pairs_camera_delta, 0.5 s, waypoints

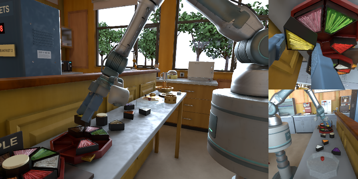R -184 108 623, -46 87 -16, 55 14 -82, 57. Base. Camera 309, 3 -99 -15

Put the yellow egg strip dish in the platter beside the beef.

position x=-34 y=+3 z=-26 rotation rx=+1.1 ry=-29.9 rz=-4.2 grip=-4 | base forward=+0 left=+0 turn_left=+0.0
